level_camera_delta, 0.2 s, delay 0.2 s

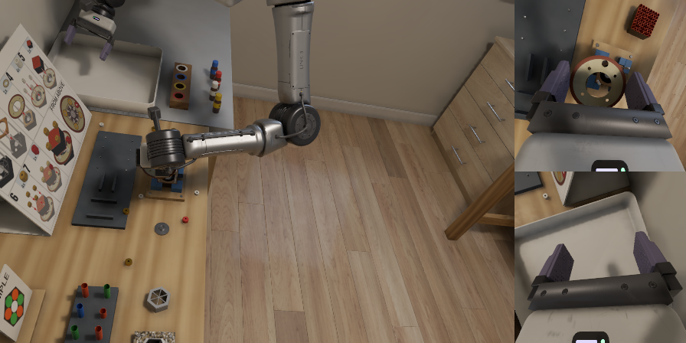R -344 730 1085, -24 68 -69, -97 -19 15, 94. L -68 759 710, -11 82 57, 98 -1 20, 84. Base. Camera 1657, 17 71 68, 97 -23 0

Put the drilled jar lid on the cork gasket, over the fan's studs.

R500500500 L522507518501500500497 B500500500
